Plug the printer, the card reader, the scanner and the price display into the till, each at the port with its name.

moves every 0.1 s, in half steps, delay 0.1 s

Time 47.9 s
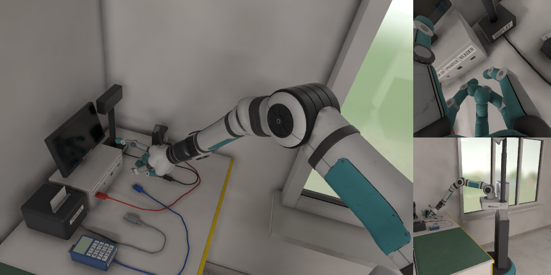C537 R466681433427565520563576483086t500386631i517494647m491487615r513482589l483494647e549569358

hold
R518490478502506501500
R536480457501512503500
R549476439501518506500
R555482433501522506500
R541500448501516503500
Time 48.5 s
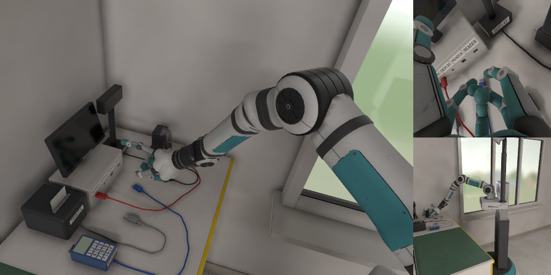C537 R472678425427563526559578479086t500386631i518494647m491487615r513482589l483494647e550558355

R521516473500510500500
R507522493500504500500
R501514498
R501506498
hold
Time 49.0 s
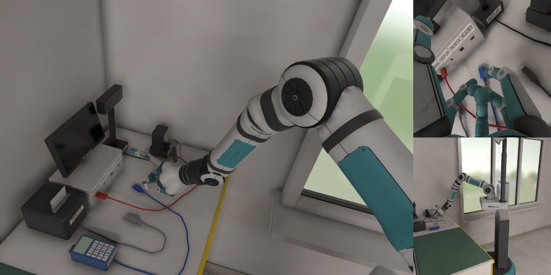C537 R477681418429562533556579474086t500386631i517494647m491487615r513482589l483494647e550555353

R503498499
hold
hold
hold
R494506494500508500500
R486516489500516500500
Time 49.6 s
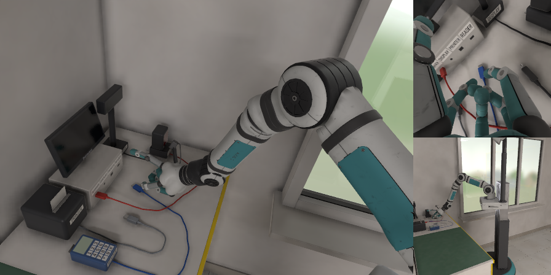C537 R478681418429562533556579474086t500386631i518494647m491487615r513482589l483494647e549555353

R482528487500520500500
R484532488500518500500
R491530492500512500500
R498522496
R501516498
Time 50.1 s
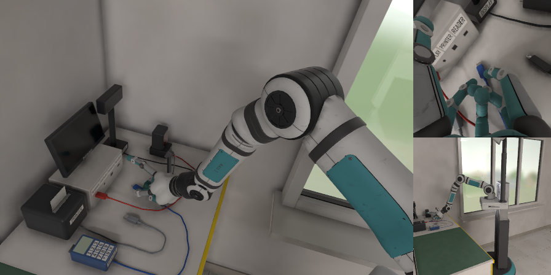C537 R474689416434562543552578466086t500386631i518494647m491487615r513482589l483494647e543559351

R502508501
hold
R503500499
hold
R501498498
Ri494502500l506502500
hold
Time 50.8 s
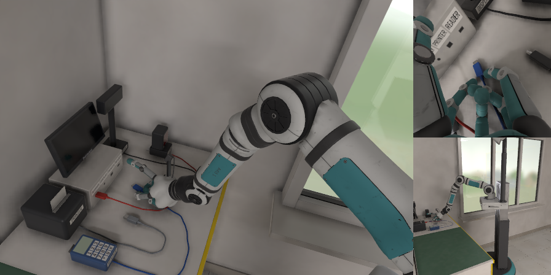C537 R474691416434562543552578466086t500386631i518494647m491487615r513482589l483494647e543562352

Ri494502499l506502499
Ri492503497l508503497
Ri492503497l508503497
Ri492503497l508503497
Ri491502497l509502497
Ri490502495l510502495
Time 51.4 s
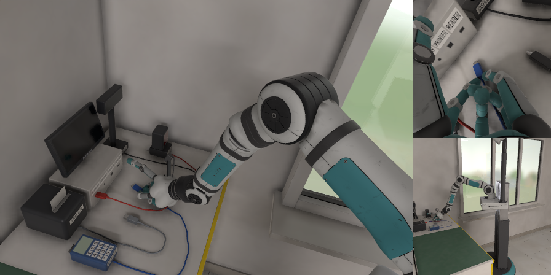C537 R474691416434562543552579466086t500386631i511497648m491487615r513482589l490497648e543562352

Ri490502495l510502495
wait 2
R503480499
R501458503500498500500
R497446520500488500500
R495452535499480497500
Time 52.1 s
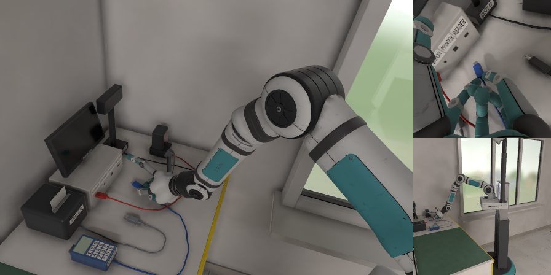C537 R473686417433562542552579467086t500386631i511498648m491487615r513482589l490498648e544558351

R495468546499474497500
R493486550498470499500
R486500550498470499500
R479500546499474497500
R479502530499484497500
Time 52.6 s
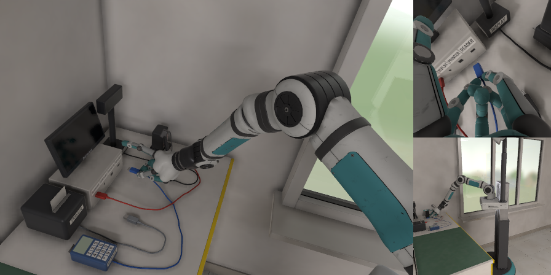C537 R469681430426564522561577481086t500386631i511498648m491487615r513482589l490498648e550565357

R480500513500492500500
R483500504
R489500503
hold
R498498499
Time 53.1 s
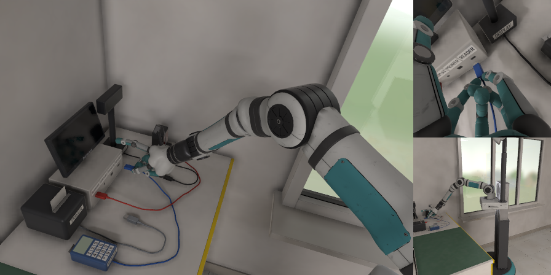C537 R465681433426564520562577483086t500386631i511498648m491487615r513482589l490498648e549569358

hold
hold
R496498500
R488498500
R487498502
R492498502
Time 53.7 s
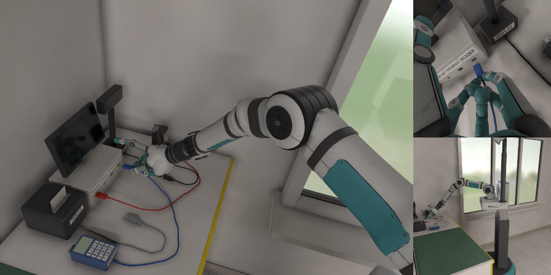C537 R463682433426564520562577483086t500386631i511498648m491487615r513482589l490498648e548570358

R494498501
R496498500
R494498499
R492496498
R491496499
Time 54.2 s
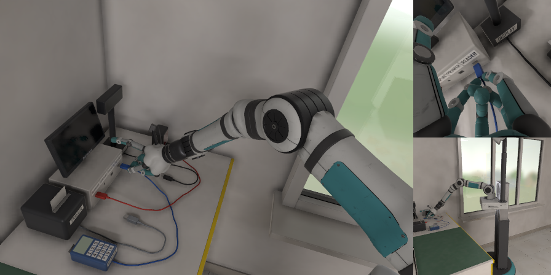C537 R461682433426564520562577483086t500386631i511499648m491487615r513482589l490499648e547571357

R490496501
R488496500
R486494501
hold
hold
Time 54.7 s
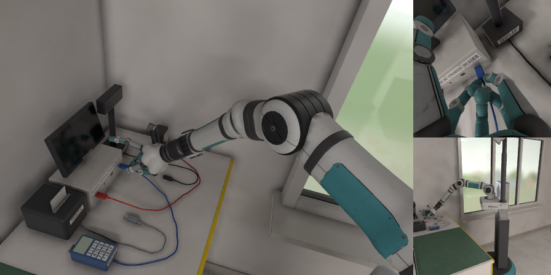C537 R460681434426564520562577483086t500386631i510503647m491487615r513482589l489502647e547572357

hold
R491498499
R490498501i491495497l510496496
R485498502
R482496503
R479494504
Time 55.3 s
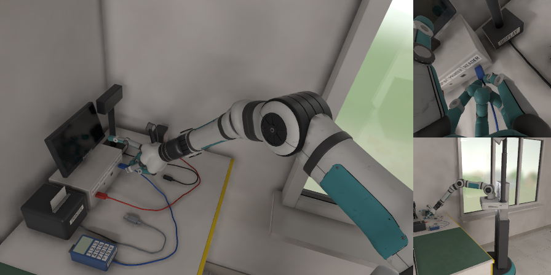C537 R459681434426564520562577483086t500386631i510503647m491487615r513482589l489503647e546573357

R480494502
R481494500
hold
hold
R495500497
R506504494
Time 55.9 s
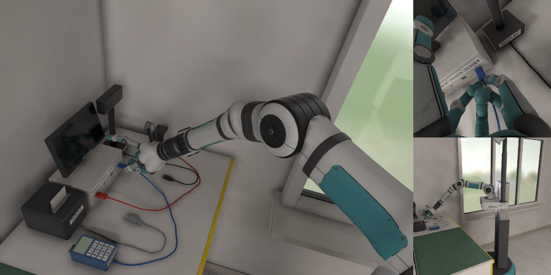C537 R458680434426565520562576483086t500386631i511506646m491487615r513482589l489506646e546573357

R510506492
R510504492i490497495l510498495
R507500493i488500494l510501495
Rl508502495
Ri489501494l507502496
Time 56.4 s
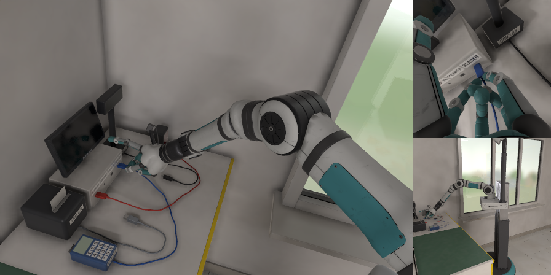C537 R460682433426564520562577483086t500386631i512499648m491487615r513482589l491499647e546572357

hold
Ri503499500l494498501
Ri505499500
Ri506498501
Ri504498500l495498500
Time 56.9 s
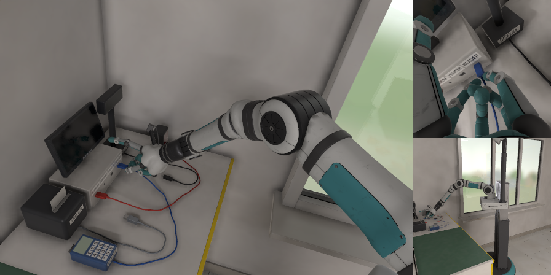C537 R460682433426564520562577483086t500386631i513499648m491487615r513482589l488498647e547572357

Ri500498499l498498499
hold
Ri499499499l500499499
Ri500499499l500499500
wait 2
R509478496
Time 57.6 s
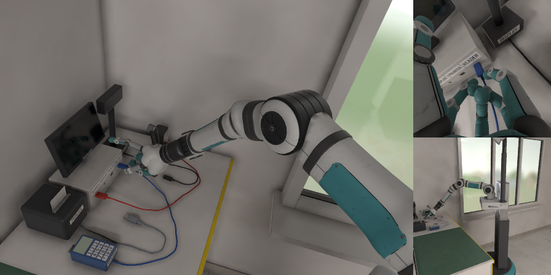C537 R460682433426564520562577483086t500386631i515496646m491487615r513482589l484495647e547572357

R522458495
R549456497502502501500
R575472497500506500500
R592486500499506502500
R598496502501506503500
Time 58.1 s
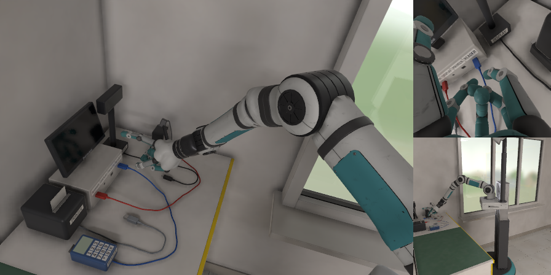C537 R472674433426564522561577482086t500386631i515496647m491487615r513482589l484495647e551561357

R599502500502506501500
R596502500500506500500
R586510501499506502500
R570518501499506502500
R542524500
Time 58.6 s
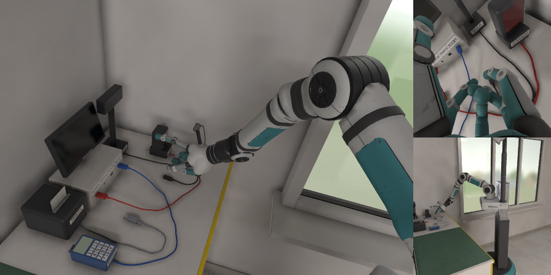C537 R497676433426562526559578479086t500386631i515496647m491487615r513482589l484495647e563555360

R519524500
R504520500
R501512498
hold
hold
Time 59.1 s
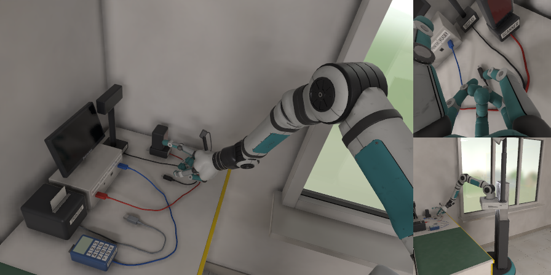C537 R501681434427562527558578478086t500386631i515496647m491487615r513482589l484495647e566558362

hold
R491516492502502501500
R482536487
R484542488
R491532495
R499522497
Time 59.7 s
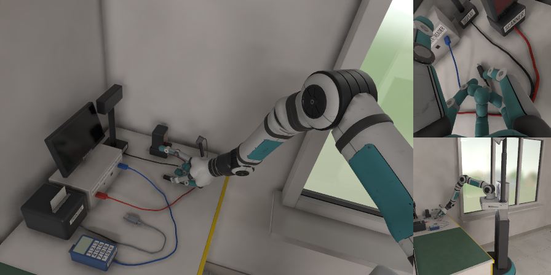C537 R498687432427562528558579478086t500386631i515496647m491487615r513482589l484495647e563563363

R501514498
hold
hold
hold
Ri494502499l506502499
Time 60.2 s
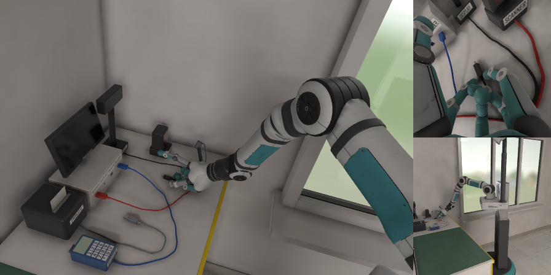C537 R498691432427562528558579478086t500386631i515496647m491487615r513482589l484495647e563566364

hold
Ri494501499l507502499
Ri493502498l508502497
Ri494502498
Ri492502497l509503496
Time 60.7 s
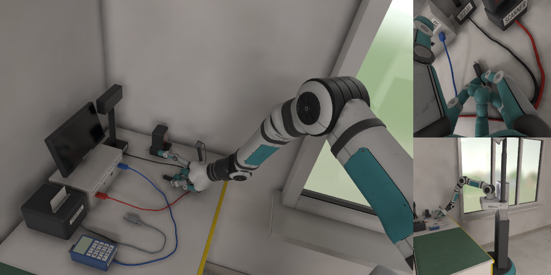C537 R498691432427562528558579478086t500386631i509498646m491487615r513482589l491497646e563566364

Ri492502497
Ri491502496l510502495
Ri489501494l512502493
R501500498i486502492l513502492
Ri486501492
hold
R501496498
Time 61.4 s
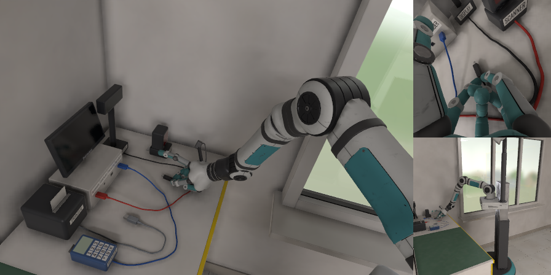C537 R498691432427562528558579478086t500386631i508498647m491487615r513482589l491498647e563566364

R501476498
R499452497
R491434492
R481432481499498497500
R457452464499496494500
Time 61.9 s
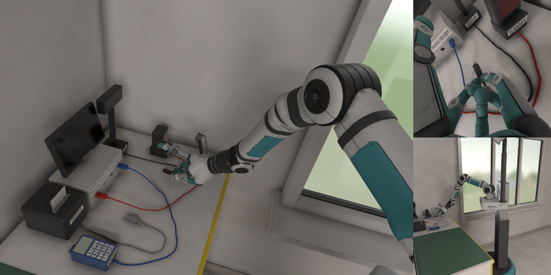C537 R496679430427562528559578478086t500386631i508498647m491487615r513482589l491498647e563555360

R435478448499494494500
R424494441497492493500
R424496441497492493500
R426496440499492494500
R427500443499492494500
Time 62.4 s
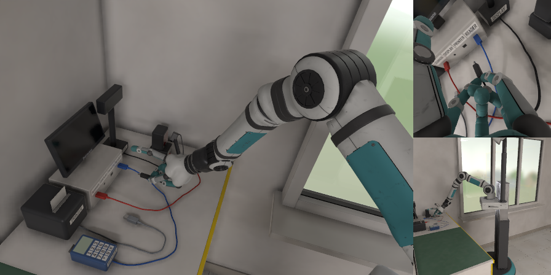C537 R477677416429567522564574481086t500386631i508498647m491487615r513482589l491498647e551551352

R427508458498494496500
R431514474499496497500
R450516490
R467514501
R483510504
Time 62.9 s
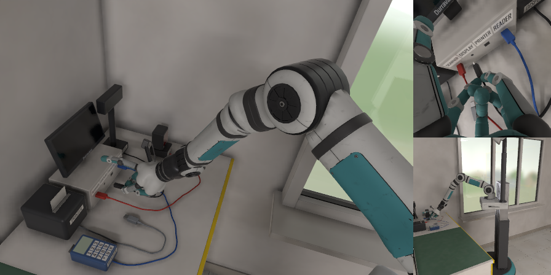C537 R461680410431569519567572482086t500386631i508498647m491487615r513482589l491498647e543555349

R490504501
R496500500
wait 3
R503498499
hold
R504498500
hold
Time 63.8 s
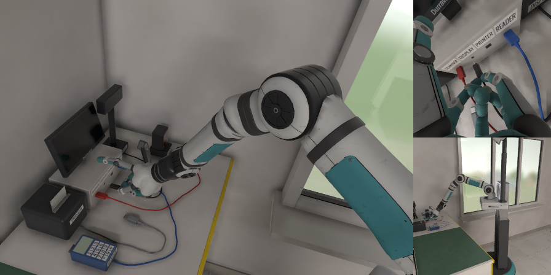C537 R459681410430569519567572483086t500386631i508498647m491487615r513482589l491498647e542557349

hold
hold
R494498501498500499500
R488500504
R489500503
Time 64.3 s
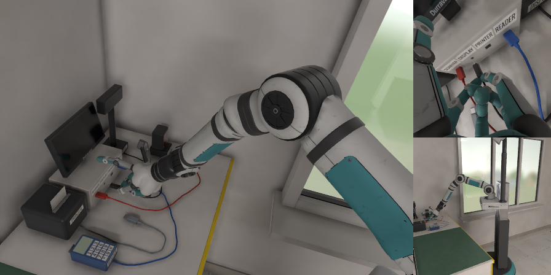C537 R458682411431570519567572482086t500386631i508498647m491487615r513482589l491498647e541558349

R493500500
R494498501
R494498501
R494498501
R494498501
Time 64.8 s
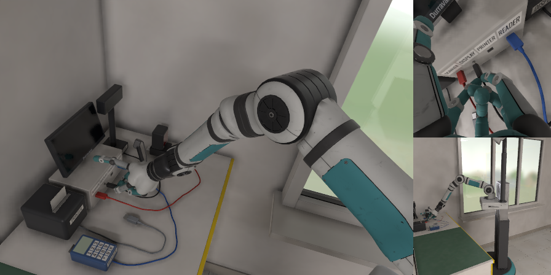C537 R456682411431570519567572482086t500386631i508499647m491487615r513482589l491499647e540559349

R493496500
R490496501
R488494500
R490494501501498503500l505497497
R489494503i489498494
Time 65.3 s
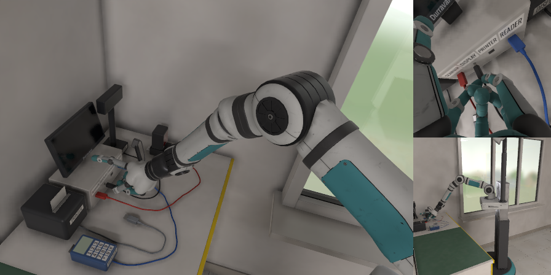C537 R455682411431570519567572482086t500386631i508501646m491487615r513482589l491502646e540560349

R489496503i490497495l505496498
R490496501i493497497l508495498
Ri495496498
Rl508493498
hold
